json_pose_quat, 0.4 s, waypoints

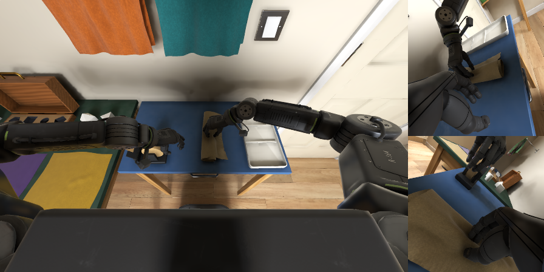R 449 -32 823, 0 14 -99, 4 99 14, 16, tips 13 24 105, 20 52 106, 5 52 105, -8 34 56, -18 33 49. L 343 109 887, 0 0 -100, -57 82 0, 30, tips 13 -18 104, 20 -61 105, 5 -60 105, -9 -34 55, -18 -32 50. Base. Head 0 58. Camera 122 0 1338, 53 0 -85, 0 -100 0
{"right": {"position": [0.449, -0.032, 0.823], "rotation": [0.001, -0.021, -0.997, -0.073], "gripper": 0.016, "thumb": [0.013, 0.024, 0.105], "index": [0.020, 0.052, 0.106], "middle": [0.005, 0.052, 0.105], "ring": [-0.008, 0.034, 0.056], "little": [-0.018, 0.033, 0.049]}, "left": {"position": [0.343, 0.109, 0.887], "rotation": [0.000, -0.297, 0.955, -0.001], "gripper": 0.030, "thumb": [0.013, -0.018, 0.104], "index": [0.020, -0.061, 0.105], "middle": [0.005, -0.060, 0.105], "ring": [-0.009, -0.034, 0.055], "little": [-0.018, -0.032, 0.050]}, "base": [0.000, 0.000, 0.000], "head": [0.002, 1.013]}

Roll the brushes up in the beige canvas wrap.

{"right": {"position": [0.449, -0.028, 0.823], "rotation": [0.001, -0.021, -0.997, -0.072], "gripper": 0.000, "thumb": [0.013, 0.031, 0.104], "index": [0.020, 0.043, 0.105], "middle": [0.006, 0.044, 0.105], "ring": [-0.008, 0.035, 0.056]}, "left": {"position": [0.344, 0.109, 0.887], "middle": [0.005, -0.061, 0.105], "little": [-0.018, -0.033, 0.049]}}
